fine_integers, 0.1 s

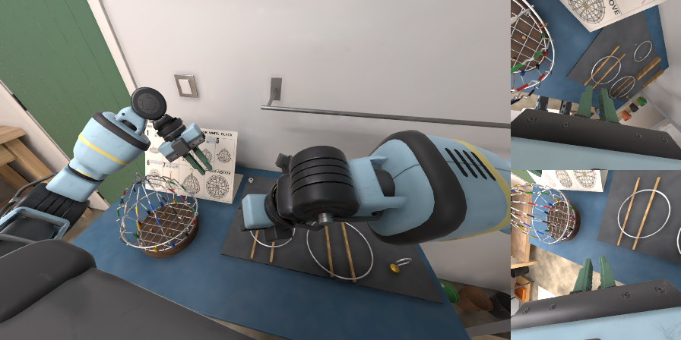R 354 95 257, 15 47 -87, 54 -78 -32, 14. L 488 289 259, 7 -48 -88, 54 -72 43, 14. Base. Head 18 40. Camera 164 26 582, 73 24 -64, 31 -95 0
35429,9488,25745,-25870,-7200,-3884,1400,48837,28863,25938,25317,7651,-1056,1400,0,0,0,3150,6993

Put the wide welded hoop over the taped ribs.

35428,9538,25730,-25875,-7201,-3880,1400,48861,28903,25915,25312,7654,-1055,1400,-586,-2976,-201,3165,6994
